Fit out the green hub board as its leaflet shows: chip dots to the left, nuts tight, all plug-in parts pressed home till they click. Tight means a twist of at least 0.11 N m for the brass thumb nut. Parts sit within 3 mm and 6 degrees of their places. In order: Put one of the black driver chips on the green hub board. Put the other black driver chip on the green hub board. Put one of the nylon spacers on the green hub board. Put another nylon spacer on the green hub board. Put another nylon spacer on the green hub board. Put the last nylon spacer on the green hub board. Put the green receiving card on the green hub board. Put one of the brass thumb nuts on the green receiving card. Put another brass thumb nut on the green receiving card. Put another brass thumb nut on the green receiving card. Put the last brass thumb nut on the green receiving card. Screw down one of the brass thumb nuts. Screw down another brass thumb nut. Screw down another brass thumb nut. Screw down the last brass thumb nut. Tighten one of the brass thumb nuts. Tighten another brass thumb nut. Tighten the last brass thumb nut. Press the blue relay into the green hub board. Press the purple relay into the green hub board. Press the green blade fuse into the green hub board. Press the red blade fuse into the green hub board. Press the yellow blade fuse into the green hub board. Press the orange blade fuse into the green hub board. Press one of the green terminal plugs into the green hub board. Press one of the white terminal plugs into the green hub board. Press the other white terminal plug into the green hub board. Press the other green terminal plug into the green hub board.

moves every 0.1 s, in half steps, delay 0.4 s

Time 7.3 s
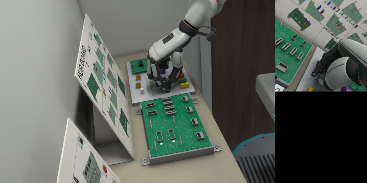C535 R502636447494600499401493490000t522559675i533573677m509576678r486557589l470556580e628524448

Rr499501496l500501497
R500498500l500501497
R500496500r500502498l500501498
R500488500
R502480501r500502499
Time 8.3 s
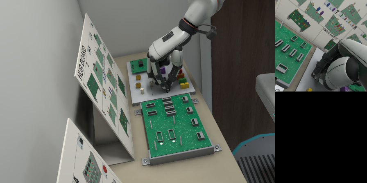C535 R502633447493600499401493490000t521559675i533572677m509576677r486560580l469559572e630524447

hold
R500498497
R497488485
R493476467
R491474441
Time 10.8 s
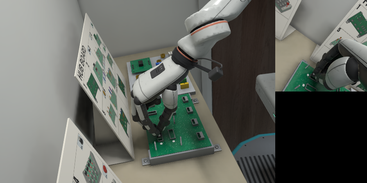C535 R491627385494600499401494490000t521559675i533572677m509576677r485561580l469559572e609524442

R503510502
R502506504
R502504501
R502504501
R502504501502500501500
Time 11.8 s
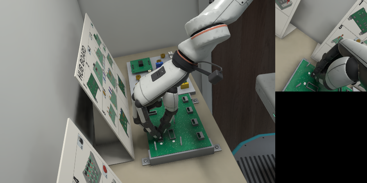C535 R491630385494600499401494490000t521559675i533572677m509576677r485561580l469559572e608524442

R502514501
R502518501
R502522501
hold
hold
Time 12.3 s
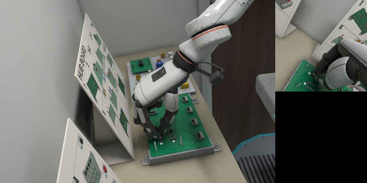C535 R491630385494600499401494490000t521559675i533572677m509576677r485561580l469559572e608524442

R502514501
R502506501
R502500501
R502494501
hold
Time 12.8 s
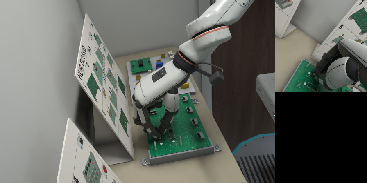C535 R491631385494600499401494490000t521559675i533572677m509576677r485561580l469559572e608524442

R502494501
hold
hold
hold
Rt501503499i499500499m500500499r500499502l501499502
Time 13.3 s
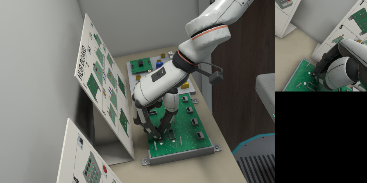C535 R491630385494600499401494490000t521559675i533572677m509576678r485561580l469559572e608524442

Rt501496501i500506500m500506501r500499505l501499505
Rt500490502i500507500m500509502r500499509l501497509
Ri501509501r500498507l501498506
Rr500499504l500499504
Rr500500503l500500502
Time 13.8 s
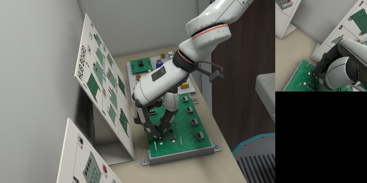C535 R491630385494600499401494490000t521560675i533574677m509575676r486560582l469558574e608524442

Ri500501500r500500503l500500502
Rr500500503l501500502
Rl501500502
Rr500499502
Rl500499501
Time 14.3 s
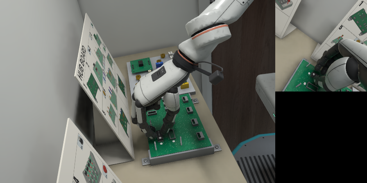C535 R491630385494600499401494490012t521550677i534583678m508583678r486558591l469556582e608524442

hold
hold
hold
R500498503
R502496504
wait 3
R501480508500502500500t500496500i500503500m500504500
R501462521500504500500
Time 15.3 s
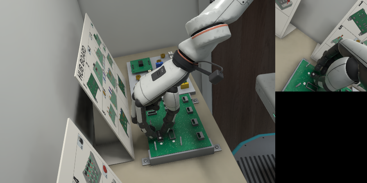C535 R491630385494600499401494490012t521550677i534583678m508583678r486557593l469555584e609524442

R502454548500512503500
R502460574500520503500
R503470595500524503500
R503482605502526501500
R502494609502528501500
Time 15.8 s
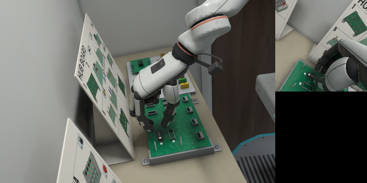C535 R491623390493600500400493495019t521546677i534586678m509586678r486557593l469555584e613523445

R502500609503530502500
R502506612503530502500
R504510611503528502500
R502516612503530502500
R502520609503530502500
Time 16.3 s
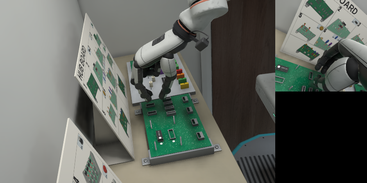C535 R492619418491600501402491519019t521546677i534586678m509587678r486557593l469555584e623523450

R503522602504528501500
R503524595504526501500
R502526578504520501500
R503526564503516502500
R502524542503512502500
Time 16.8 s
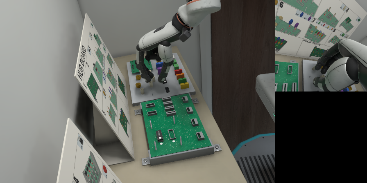C535 R493623447490599504411489544019t521546677i534586678m509587678r486557593l469555584e626523450

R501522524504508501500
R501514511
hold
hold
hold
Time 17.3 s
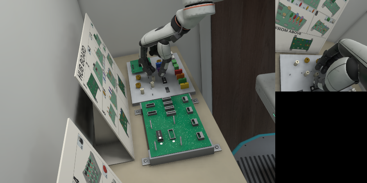C535 R493630461489599507417488555019t521546677i534586678m509587678r486557593l469555584e623523449

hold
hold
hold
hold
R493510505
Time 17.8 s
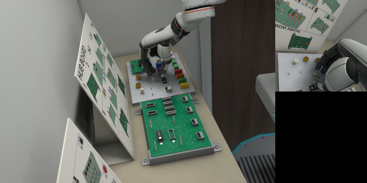C535 R493630462489599508418487555019t521546677i534586678m509587678r486557593l469555584e622523449

R487520510499500502500
R488522508
R495516503
R499510502
hold
